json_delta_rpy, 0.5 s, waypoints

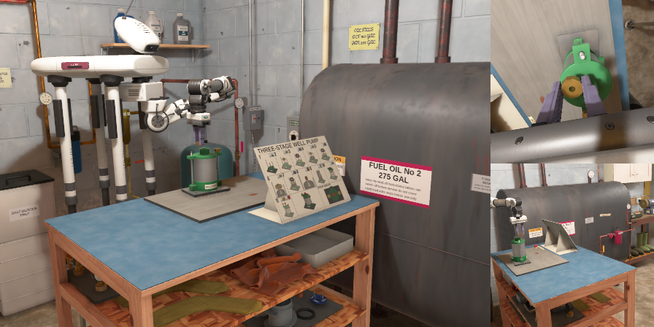R 524 -222 235, 0 -1 -100, -78 63 -1, 27. Base. Camera 1122 -1962 542, -22 95 -21, 97 22 -1

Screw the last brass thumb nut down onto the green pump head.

{"arm": {"position": {"x": -32.7, "y": -6.3, "z": -12.9}, "rotation": {"roll": -0.2, "pitch": 0.5, "yaw": -3.1}, "grip": 0.20}}
